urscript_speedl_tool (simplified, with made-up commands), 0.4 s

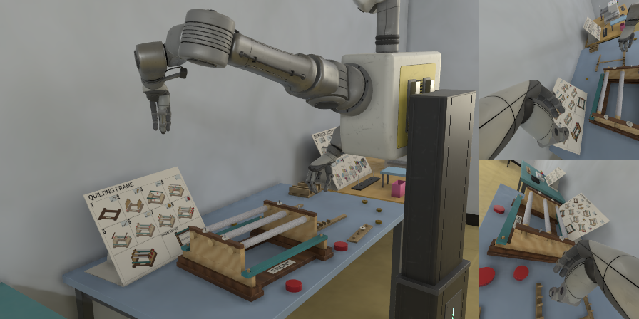R 310 543 1813, 0 100 0, -97 0 -25, 29, tips 15 28 135, 25 73 136, 7 73 135, -11 43 71. L -230 209 1377, 0 100 0, 9 0 -100, 28, tips 15 -28 134, 25 -73 135, 7 -73 135, -11 -73 131. Base. Camera 739, -1 22 98, 100 3 0

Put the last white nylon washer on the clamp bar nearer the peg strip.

right: speedl(in_tool([0.012, -0.212, 0.089, 0.00, 0.00, 0.00]), a=5)
right: rq_move(182)
right: set_thumb([0.000, 0.000, 0.000])
right: set_index([0.000, 0.000, 0.000])
right: set_middle([0.000, 0.000, 0.000])
right: set_ring([0.000, 0.000, 0.000])
left: speedl(in_tool([0.001, -0.001, 0.000, 0.00, 0.00, 0.00]), a=5)
left: rq_move(185)
left: set_thumb([0.000, 0.000, 0.000])
left: set_index([0.000, 0.000, 0.000])
left: set_middle([0.000, 0.000, 0.000])
left: set_ring([0.000, 0.000, 0.000])
set_base([0.000, 0.000, 0.000])
